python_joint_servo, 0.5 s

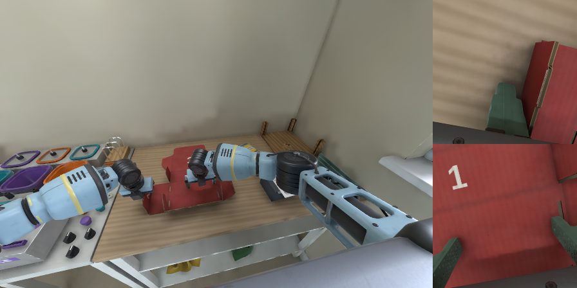R joints 81 10 -94 69 62 -71 65, 543 -29 877, 25 0 -97, 1 -100 0, 110. L joints 77 37 -87 86 65 -73 53, 520 222 874, 17 1 -98, 2 -100 -1, 0. Torso joints 511. Base. Camera 101 -16 1450, 78 -15 -61, -19 -98 0
right.servo_j([1.417, 0.172, -1.638, 1.213, 1.085, -1.238, 1.131])
right.gripper.move(0.110)
left.servo_j([1.340, 0.648, -1.519, 1.496, 1.127, -1.271, 0.922])
left.gripper.move(0.000)
torso.move(0.511)
base.move(0.000, 0.000, 0.000)

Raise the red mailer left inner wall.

right.servo_j([1.398, 0.162, -1.648, 1.182, 1.082, -1.215, 1.119])
left.servo_j([1.381, 0.631, -1.522, 1.518, 1.153, -1.296, 0.948])
torso.move(0.510)
